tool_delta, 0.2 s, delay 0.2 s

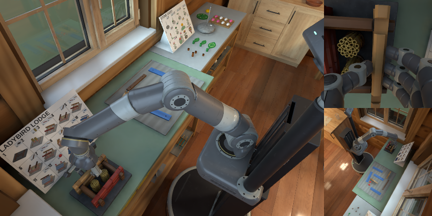R -290 918 414, -4 100 2, -85 -5 52, 14, tips 0 -19 175, 30 19 178, 0 18 178, -30 18 178. Base. Camera 1025, 3 75 66, 100 -4 0

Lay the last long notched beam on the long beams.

R499498512501500499486t500519492i500490497m500488496r500490496 B500500500
